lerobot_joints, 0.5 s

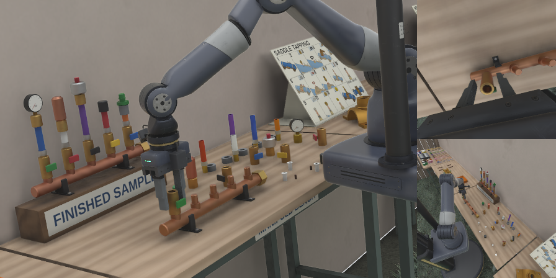R joints -71 58 61 0 60 56, 249 541 84, 0 0 -100, 26 -97 0, 47. Torso joints 507. Base. Camera -971 1297 562, 79 -57 -24, -60 -79 -13
{"j1.pos": -70.8, "j2.pos": 58.2, "j3.pos": 61.3, "j4.pos": -0.2, "j5.pos": 60.4, "j6.pos": 55.8, "grip.pos": 43, "t1.pos": 506.9, "forward.pos": 0.0, "left.pos": 0.0, "turn_left.pos": 0.0}

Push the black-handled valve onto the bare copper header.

{"j1.pos": -69.0, "j2.pos": 51.9, "j3.pos": 63.7, "j4.pos": -0.2, "j5.pos": 64.3, "j6.pos": 60.3, "grip.pos": 43, "t1.pos": 506.9, "forward.pos": -0.1, "left.pos": -0.1, "turn_left.pos": 0.0}
